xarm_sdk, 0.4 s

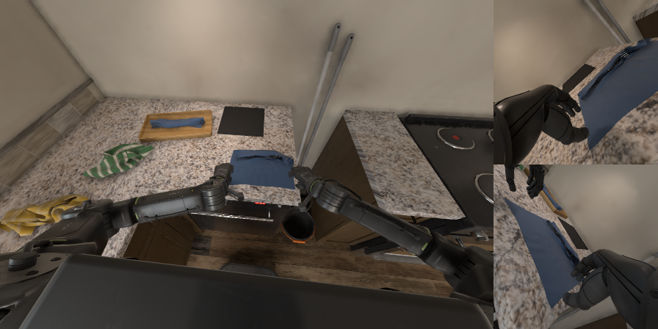R 469 -148 975, 31 4 -95, 83 48 29, 30, tips 12 18 104, 17 60 105, 3 61 105, -11 61 102, -23 62 92. L 465 110 974, 32 0 -95, -95 0 -32, 29, tips 13 -19 105, 18 -60 105, 3 -60 105, -11 -60 102, -23 -62 92. Base. Head 6 54. Camera 125 7 1542, 58 6 -81, 10 -100 0
right.set_servo_cartesian([469.0, -148.3, 975.2, 163.0, 7.0, 118.2])
right.set_gripper_position(317)
right.move_thumb(12.2, 18.1, 104.4)
right.move_index(17.4, 60.4, 105.4)
right.move_middle(3.2, 61.0, 105.2)
right.move_ring(-10.8, 61.4, 102.5)
right.move_little(-23.3, 62.3, 91.7)
left.set_servo_cartesian([465.0, 110.0, 973.7, -161.3, -0.1, -90.2])
left.set_gripper_position(304)
left.move_thumb(12.9, -18.8, 104.6)
left.move_index(17.8, -60.1, 105.4)
left.move_middle(3.0, -60.3, 105.4)
left.move_ring(-10.5, -60.5, 102.4)
left.move_little(-22.7, -62.2, 92.2)
base.move(0.0, 0.0, 0.0)
head.move(5.7, 54.3)

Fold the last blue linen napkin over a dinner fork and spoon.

right.set_servo_cartesian([476.6, -145.4, 962.4, 170.9, 1.3, 108.4])
right.set_gripper_position(363)
right.move_thumb(12.2, 15.7, 104.4)
right.move_index(17.4, 62.8, 105.4)
right.move_middle(3.2, 62.4, 105.2)
right.move_ring(-10.8, 63.7, 102.5)
right.move_little(-23.3, 63.9, 91.7)
left.set_servo_cartesian([469.3, 111.7, 961.7, -169.6, -0.1, -91.5])
left.set_gripper_position(357)
left.move_thumb(12.9, -16.8, 104.6)
left.move_index(17.8, -62.5, 105.4)
left.move_middle(3.0, -62.8, 105.4)
left.move_ring(-10.5, -62.9, 102.4)
left.move_little(-22.7, -64.6, 92.2)
base.move(-0.1, 0.0, 0.0)
